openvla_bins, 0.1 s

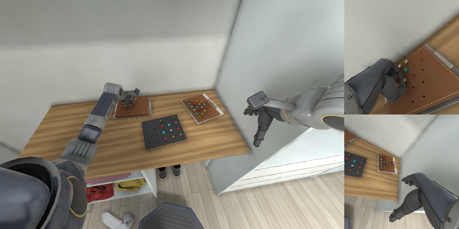R 247 36 398, 0 66 75, 18 -74 65, 96, tips 15 -12 123, 21 106 124, 4 106 125, -13 107 122, -28 104 102. L -277 -64 840, 0 65 76, 13 75 -65, 0, tips 18 -37 106, 19 -54 108, 6 -44 74, -10 -40 66, -21 -39 59. Base. Camera 619, 0 -66 -75

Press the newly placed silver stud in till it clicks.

128 128 128 128 128 128 255 128 128 128 128 128 128 128 128 128 128 128 128 128 128 128 128 128 128 128 128 128 0 128 127 128 128 128 128 128 128 128 128 128 128 128 128 128 128 128 128
